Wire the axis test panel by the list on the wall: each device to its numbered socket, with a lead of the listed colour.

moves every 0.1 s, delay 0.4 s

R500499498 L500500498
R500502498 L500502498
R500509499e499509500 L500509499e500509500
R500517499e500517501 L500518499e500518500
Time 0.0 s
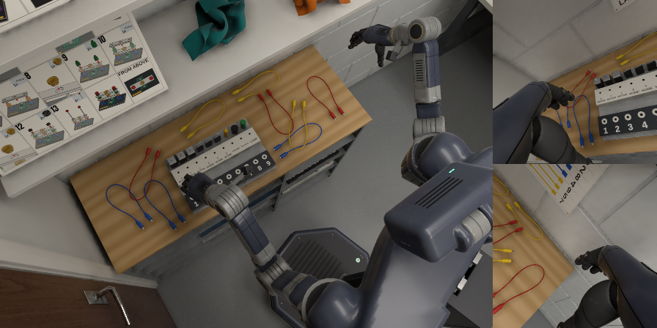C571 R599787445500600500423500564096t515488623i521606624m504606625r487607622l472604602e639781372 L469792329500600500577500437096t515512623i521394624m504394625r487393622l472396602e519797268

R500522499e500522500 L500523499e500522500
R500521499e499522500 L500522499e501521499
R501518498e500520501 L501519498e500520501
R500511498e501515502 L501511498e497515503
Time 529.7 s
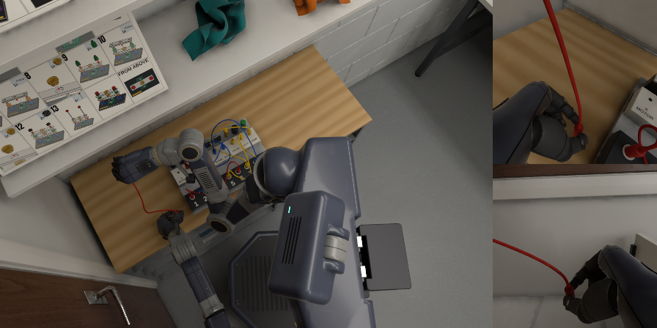C571 R409767339426559532443470423002t515535624i516559625m507545562r490543556l478542551e483807313 L437853325525572565597476489005t515468624i516439626m506457574r490460566l479461560e487807219

Lt502484494i503516493r500500497l501500497
Lt502483494m500500497l501499497
Lt501482494i502516494m500500497r500500497l501499497
Lm500500497r500500497
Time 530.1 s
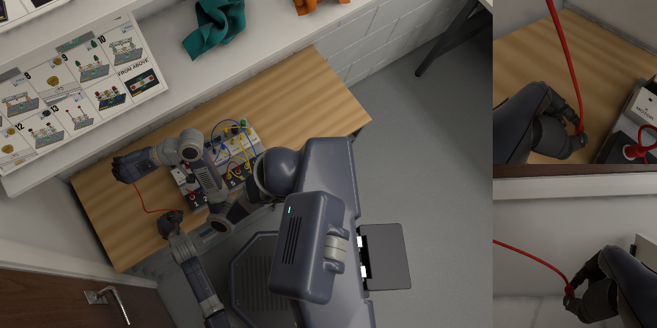C571 R409767339426559532443470423002t515535624i516559625m507545562r490543556l478542551e483807313 L437853325525572565597476489003t515467625i516442626m506457574r490460566l479461560e487807219

Lm500500497l500500498
Lt503484494m500500497r500500497l500500498
hold
R498508497498501498500t501509498 Lm500500497r500499497l500499498
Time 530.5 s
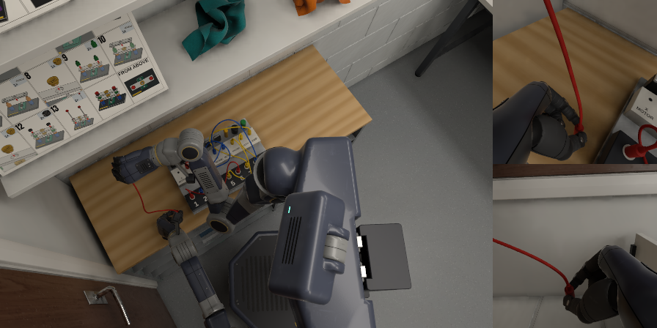C571 R409767339426559532443470423002t515535624i516559625m507545562r490543556l478542551e483807313 L437853325525572565597476489001t515466624i516443625m506456570r490460562l479460556e487807219

R493524493496502495500t501508498i501491497
R490535490494503491500i501492497 Lm500500497r500499498l500499498
R490536490492504487500
R490533490490505486500m500500501e501499492
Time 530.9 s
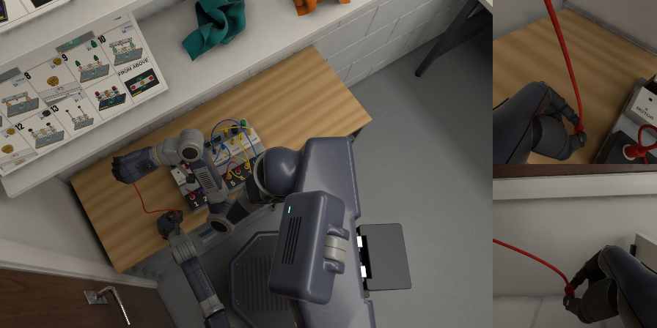C571 R409767339426559532443470423002t515535624i516559625m507545562r490543556l478542551e483807313 L437853325525572565597476489001t515466624i516442625m506456567r490460559l479460553e487807219

R490530491489506486500 Lm500499499r499499499
R490528492489506486500
R491527494489505486500t501507498i501493498
R492526494488505486500
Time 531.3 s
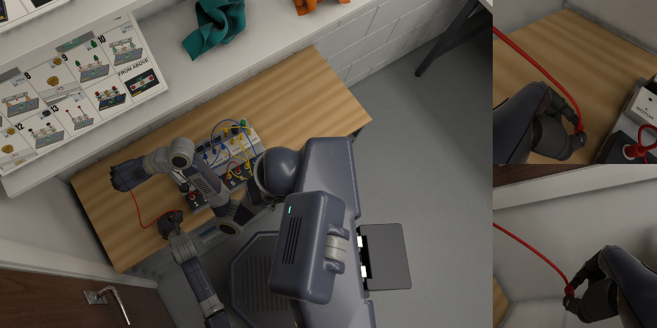C571 R405782335438573529435472430002t515535624i516559625m507545562r490543556l478542551e488809312 L437853325525572565597476489001t515466624i516442625m506456564r490459557l478459551e487807219

R492525494487505487500r500500501
R492524494487505488500
R492524495487505488500
R492524495487506488500
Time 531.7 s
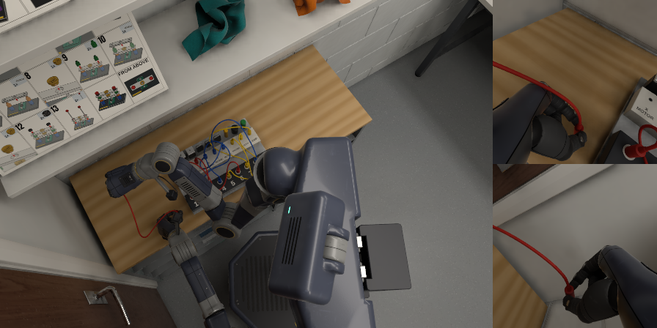C571 R401796332457588519424476440002t515535624i516559625m507545563r490543556l478542551e486808309 L437853325525572565597476489002t515466624i516442625m506455563r490458556l478459551e487808219

R493524495486506488500t501508497i501492497
R493524495486505489500t501507498i501493498 L501494499
R493525495486505489500e490493498 L501483499500499501500
R492526495485505490500e490492499 L498471498498498504500e494496499
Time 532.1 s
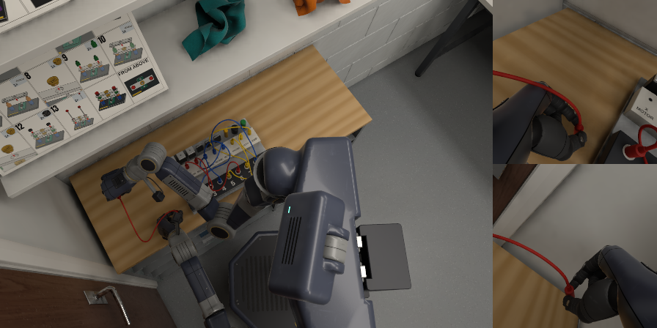C571 R398807329476597503415480451002t515535624i516559625m507545563r490543557l478542551e483806308 L437853325525572565597476489002t515466624i516442625m506455563r490458556l478459551e487808219

R492526495485505491500t501509497i501491497e490493501 L492463496495496507500e489494501
R492527496485506491500t502510497i502489496r500500499 L485459493492494509500e486492505
R492529495485506491500t502512496i502488495 L479460490490492511500e483489508
R493531495485505491500t502514496i502486495 L475462489489492512500e480486509
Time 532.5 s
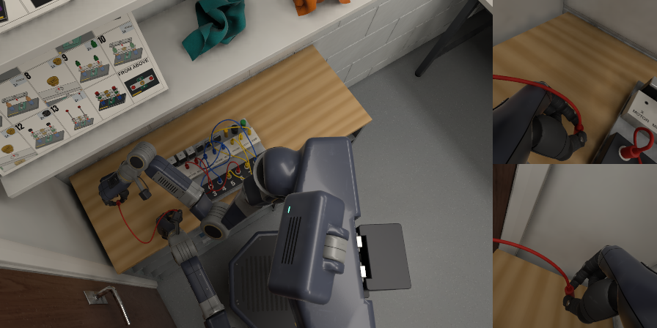C571 R395819326493598483409487462002t515535624i516559625m507545563r490543557l478542551e479803308 L437848325523573565597477490002t515466624i516442625m506455563r490458556l478459551e487808218

R492532495484505492500t502515495i503485495 L475465489489492512500e480485510
R493535495484506493500t502516494i503484494 L476467489489491512500e480484511
R495537497486506494500 L478469490489491512500
R498534498489504495500 L478470491489492512500
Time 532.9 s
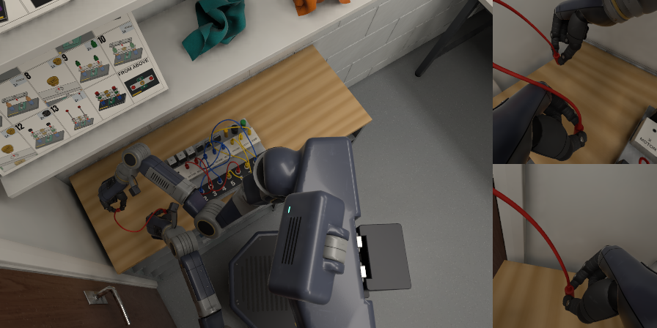C571 R391831323504592460404492472002t515535624i516559625m507545563r490543556l478542551e474800309 L428832321506582556600492502002t515466624i516442625m506455563r490458556l478459551e481804220

R500527499494502498500 L478471491489492512500
R501517499498501500500 L478472490488492512500
R501507499t502513496i502487495 L478472490488492511500
Rt501508498i501492497 L478472490488491511500
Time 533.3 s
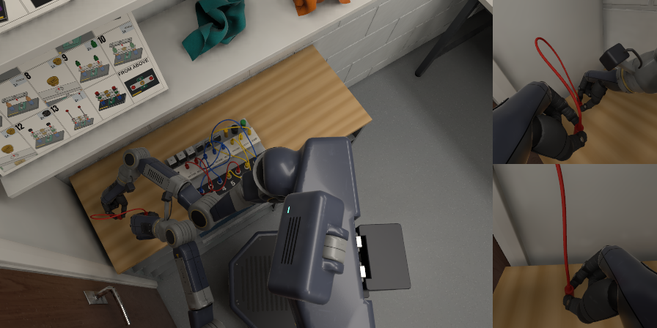C571 R388847321510579440402498480001t515535624i517558625m507545563r490543556l478542551e470798314 L417818316484590541598511514002t516465624i516442625m506455563r490458556l478459551e473798224

Rt501506499i500493498 L477471490488491511500e486476515
Rt501507498 L477470490488492511500e486475514
L476469490488492511500
Ri501493498 L474468489487492510500
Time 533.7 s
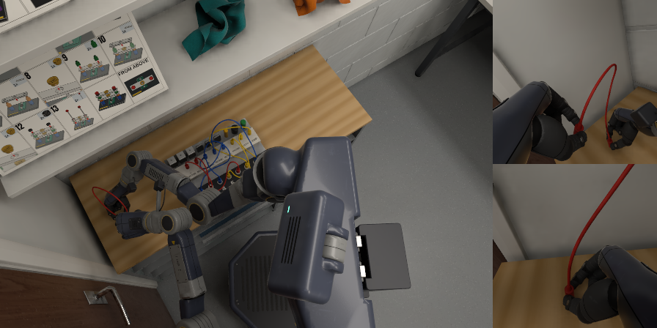C571 R388853321510576436402498482001t516535624i517558625m507545563r490543556l478542551e469798318 L406806311465591522593530523002t516465624i516442625m506455563r490458556l478459551e467790231

L473465489487492510500
L476464489489492509500
L483465492491494508500
L490469495494496506500
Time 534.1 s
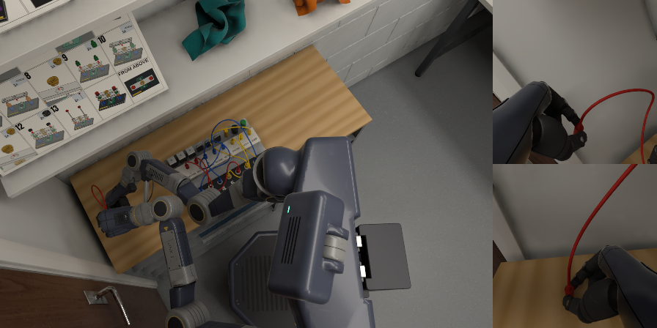C571 R388853321510577437402498482002t516535624i516559625m507545563r490543556l478542551e469798318 L394793307449586500583549526002t516465624i516442625m506455563r490458556l478459551e461780237

L497474497497498503500
L501482498
L502491499
hold
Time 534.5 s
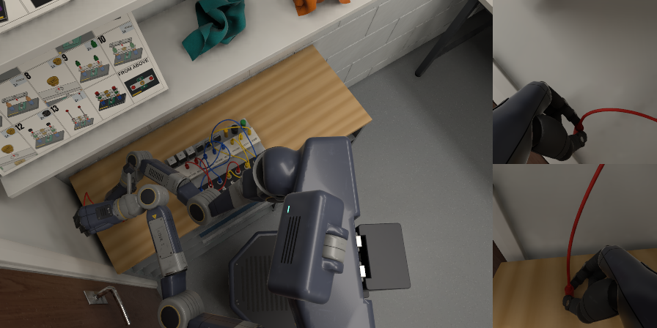C571 R388853321510577437402498482002t516535624i516559625m507545563r490543556l478542551e469798318 L384778302440578481573563525002t516465624i516442625m506455563r490458556l478459551e458769243

hold
hold
hold
hold
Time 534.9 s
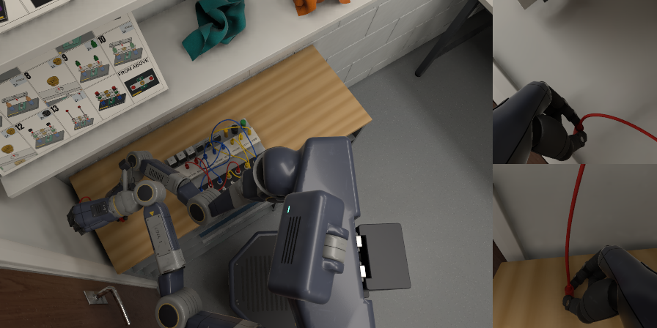C571 R388853321510577437402498482002t516535624i516559625m507545563r490543556l478542551e469798318 L384771302439577480572564525002t516465624i516442625m506455563r490458556l478459551e457766245

hold
hold
hold
hold
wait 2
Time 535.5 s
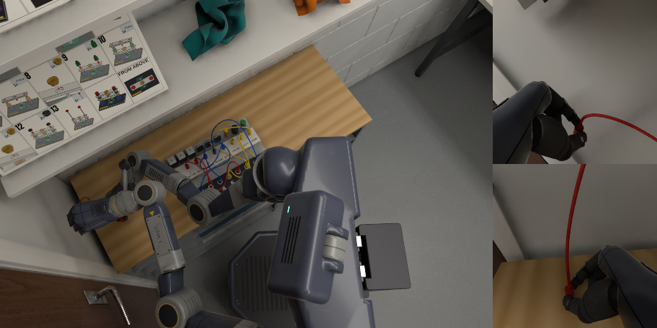C571 R388853321510577437402498482002t516535624i516559625m507545563r490543556l478542551e469798318 L384771302439577480572564525002t516465624i516442625m506455563r490458556l478459551e457766245

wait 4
Rt500506498r500500501
hold
Rt500503499i501497499r499500500
R502500500t501500500i500501500r500500499
R501501500t501499500i500502500
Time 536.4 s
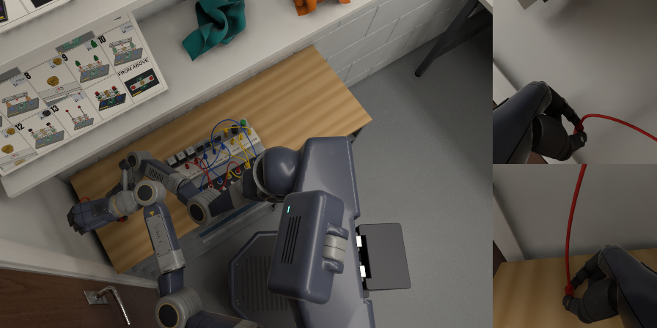C571 R388853321510577437402498482002t516535624i516559625m507545563r490543556l478542551e469798318 L384772302439577480572564525002t516466624i516442625m506455563r490458556l478459551e457766245

Rt500497500i499503500
R501499499t500496500i500503500
Rt499495500i499504500m500499503r500499502l500499501
Rm500497504r500499504l500499503
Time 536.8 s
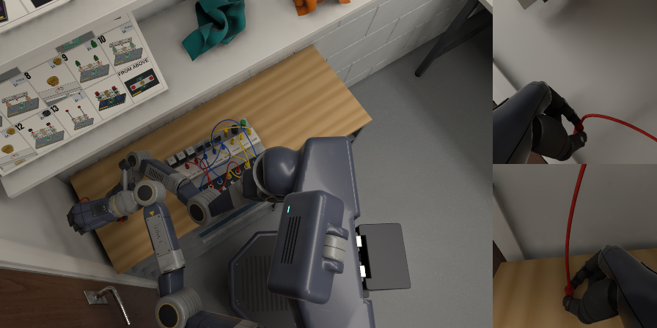C571 R388853321510577437402498482003t515534624i516560625m507545563r490543556l478542551e469798318 L384772302439577480572564525002t516466624i516442625m506455563r490458556l478459551e457766245

Rm500499507r500497505l501497504
Rm500500504r500499506l501499505
Rm499500503
Rm499500502r500501503l500500503
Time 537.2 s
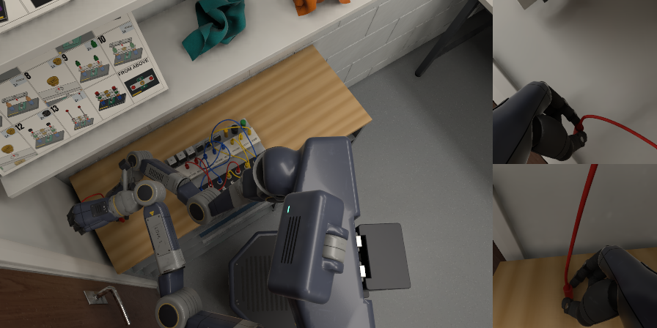C571 R388854321510577437402498482009t516530624i515564625m507544564r490542556l478541551e469798318 L384772302439577480572564525002t516466624i516442625m506455563r490458556l478459551e457766245

Rr500500502 Li503517493r500499499
Rm500500502r500500502l500500502
Rm500500502l500500502
Rm500500502
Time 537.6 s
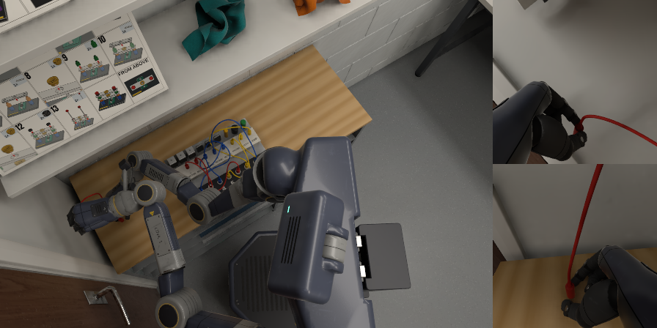C571 R388854321510577437402498482011t515528624i515566626m507543569r490540563l479539556e469798318 L384772302439577480572564525002t516466624i516442625m506455563r490458556l478459551e457766245

Rm500501502
hold
hold
Rm500501501
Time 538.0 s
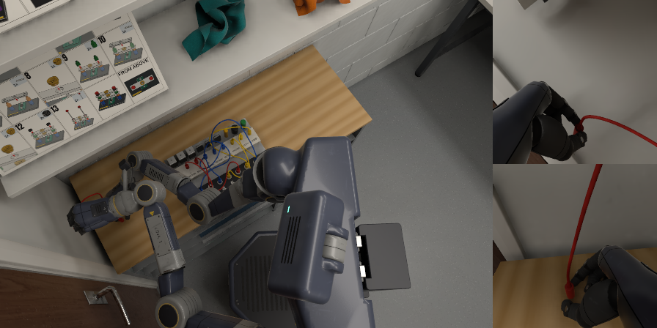C571 R388854321510577437402498482011t515528624i515566626m506542572r490541565l479539559e469798318 L384772302439577480572564525002t515466624i516443625m506455563r490457556l478459551e457766245

hold
hold
hold
hold
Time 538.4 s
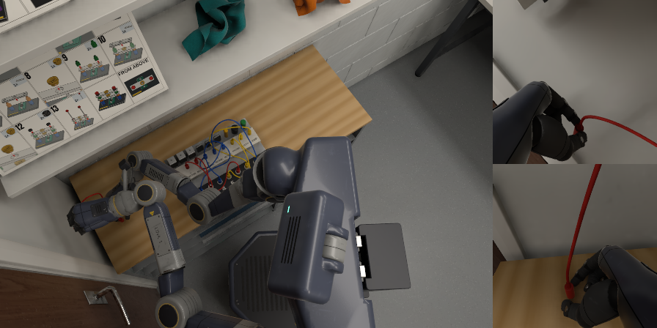C571 R388854321510577437402498482011t515528624i515566626m506543573r490541566l478539560e469798318 L384772302439577480572564525002t515466624i516443625m506455563r490457556l478459551e457766245

hold
hold
hold
hold
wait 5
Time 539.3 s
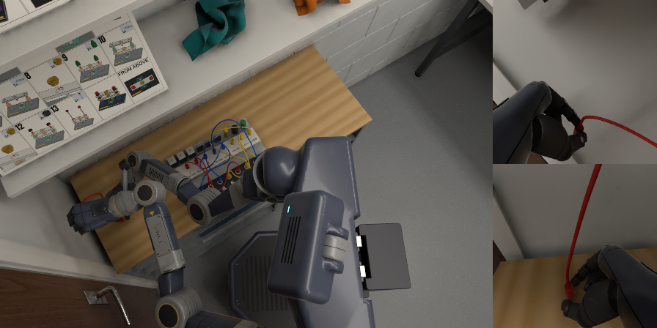C571 R388854321510577437402498482012t515528624i515566626m506544574r490541566l478539560e469798318 L384772302439577480572564525002t515466624i516443625m506455563r490457556l478459551e457766245

hold
hold
hold
hold
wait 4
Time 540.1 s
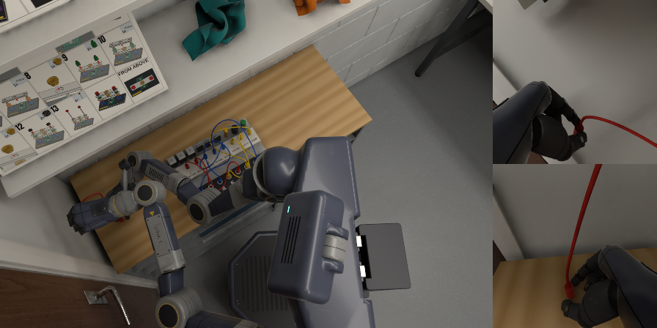C571 R388854321510577437402498482012t515528624i515566626m506544574r490541566l478539560e469798318 L384772302439577480572564525002t515466624i516443625m506455563r490457556l478459551e457766245

hold
hold
hold
hold
hold
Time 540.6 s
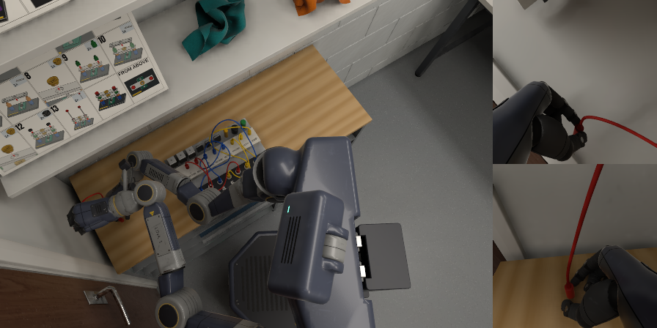C571 R388854321510577437402498482012t515528624i515566626m506544574r490541566l478539560e469798318 L384772302439577480572564525002t515466624i516443625m506455563r490457556l478459551e457766245

hold
hold
hold
hold
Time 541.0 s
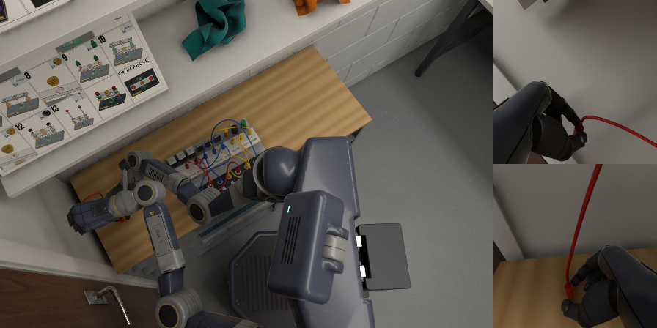C571 R388854321510577437402498482012t515528624i515566626m506544574r490541566l478539560e469798318 L384772302439577480572564525002t515466624i516443625m506455563r490457556l478459551e457766245

hold
hold
hold
hold
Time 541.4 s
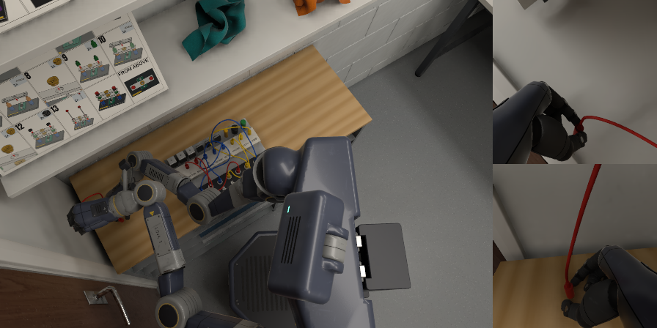C571 R388854321510577437402498482012t515528624i515566626m506544574r490541566l478539560e469798318 L384772302439577480572564525002t515466624i516443625m506455563r490457556l478459551e457766245

hold
hold
hold
hold
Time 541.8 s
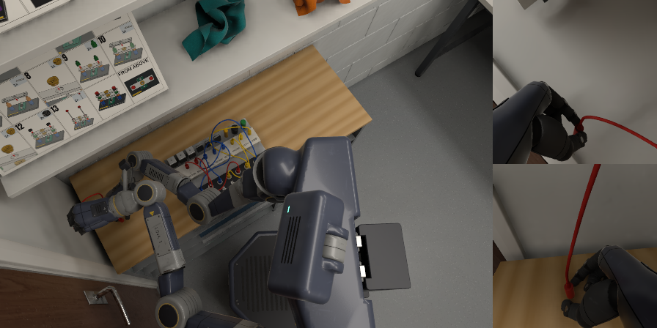C571 R388854321510577437402498482012t515528624i515566626m506544574r490541566l478539560e469798318 L384772302439577480572564525002t515466624i516443625m506455563r490457556l478459551e457766245

R500496497502500499500
R498493495
R499494495502500499500
hold
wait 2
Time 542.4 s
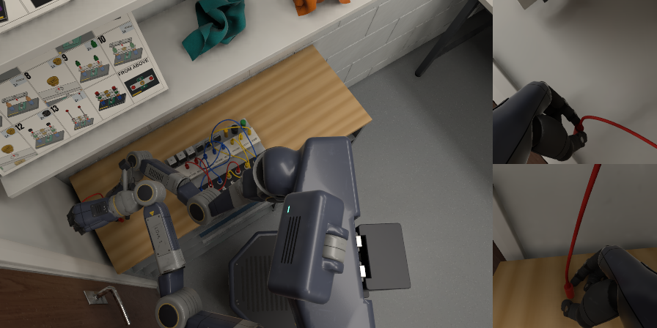C571 R388853321511577438402499482012t515528624i515566626m506544574r490541566l478539560e469798318 L384772302439577480572564525002t515466624i516443625m506455563r490457556l478459551e457766245

hold
Rt500504500i501495500
Ri501494500
Rt500504500i501494500
Rt500504500i500494500
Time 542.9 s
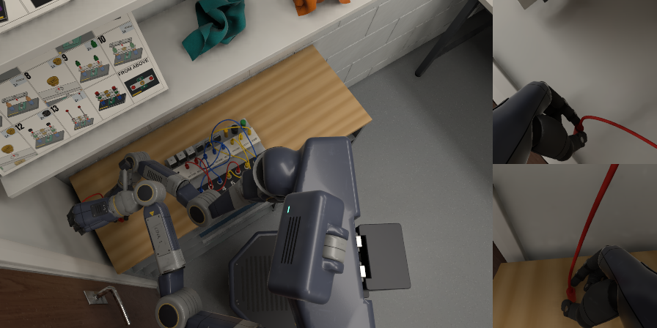C571 R387852320511578439402500482012t515528624i515566626m506544574r490541566l478539560e469798317 L384772302439577480572564525002t515466624i516443625m506455563r490457556l478459551e457766245

Rt500504500i500495500
Rt500500499i500498500
Rt500506498i501493497m500500499r500500499l500500499
Rt501513496i502487495m500500497r500500497l501500497
